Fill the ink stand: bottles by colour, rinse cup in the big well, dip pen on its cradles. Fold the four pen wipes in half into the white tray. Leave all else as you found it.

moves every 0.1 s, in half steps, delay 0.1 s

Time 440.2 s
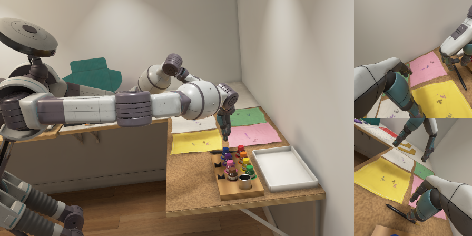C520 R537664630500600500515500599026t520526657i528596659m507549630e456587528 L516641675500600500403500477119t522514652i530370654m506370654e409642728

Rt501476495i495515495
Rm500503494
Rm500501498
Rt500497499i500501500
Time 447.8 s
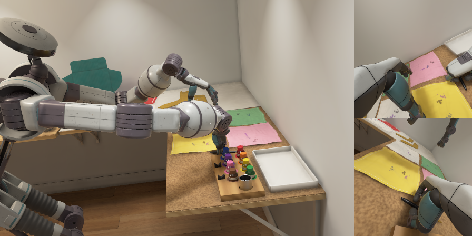C520 R529688630500600500519500598009t524537634i526579635m509554593e455596526 L516641675500600500403500477119t522514652i530370654m506370654e409642728

hold
R500502500
R500502500
R500504500
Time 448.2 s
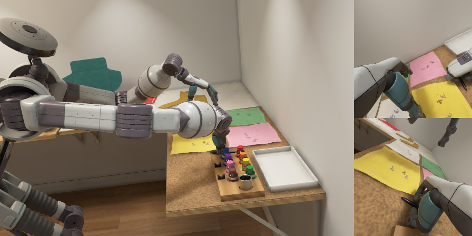C520 R529688630500600500519500598009t524537633i526579635m509554593e455597526 L516641675500600500403500477119t522514652i530370654m506370654e409642728

hold
Rt500499501
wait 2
Rt500503500i500497500
Rt500505500i500495500
hold
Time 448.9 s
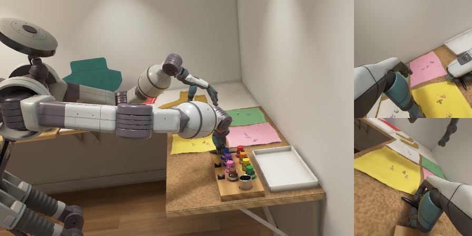C520 R529689631500600500519500598008t524537634i526579635m509554593e456597526 L516641675500600500403500477119t522514652i530370654m506370654e409642728

Rt500504500i500495500
Ri500495500
Rt500503500
Rt500503500i501495500
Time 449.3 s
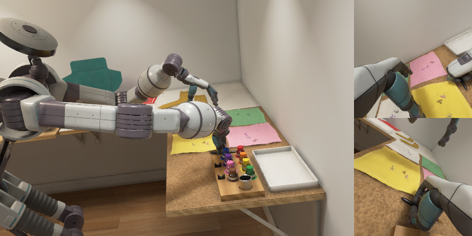C520 R529689630500600500519500598000t524543634i527573635m509554593e455597526 L516641675500600500403500477119t522514652i530370654m506370654e409642728

Rt500500499i500499499
Rt501502498i501498498m500500497
Rm500499496
R500502500t500504498i500497499
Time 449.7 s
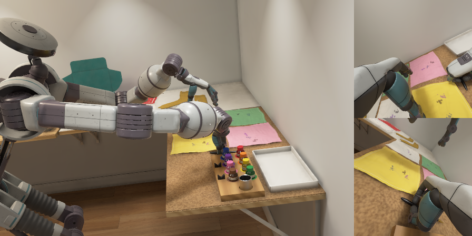C520 R529689630500600500519500598000t524543633i527571635m509554591e455597526 L516641675500600500403500477119t522514652i530370654m506370654e409642728

R500502500t500503499m500500496
R500504500m500500496
Rm500500496
Rm500500496
